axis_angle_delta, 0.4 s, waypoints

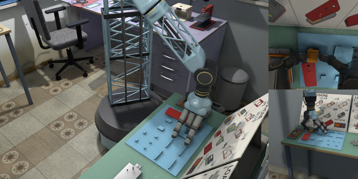R 760 100 20, 1 0 -100, 58 -81 0, 33, tips 0 -29 158, 30 125 157, 0 27 160, -30 125 157. Camera 1421 -356 798, -77 20 -61, 26 97 0

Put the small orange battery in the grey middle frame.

position: 0.1 0.0 -0.1; rotation: -0.04 -0.89 -0.46 0.1; gripper: 2.4; thumb: 0.0 0.7 0.0; index: 0.0 0.0 0.0; middle: 0.0 -0.5 0.0; ring: 0.0 0.0 -0.1
